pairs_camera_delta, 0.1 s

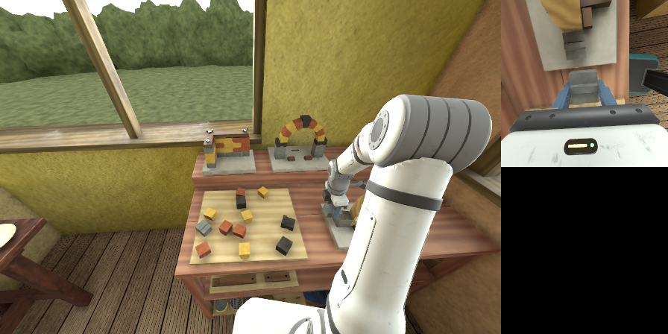R 344 179 739, 16 76 63, 0 63 -77, 48. Base. Head 8 39. Camera 753, 0 -77 -63

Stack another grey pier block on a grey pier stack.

position x=+49 y=-4 z=+12 rotation rx=+0.0 ry=-0.4 rz=-1.1 grip=-8 | base forward=+0 left=+0 turn_left=+0.0
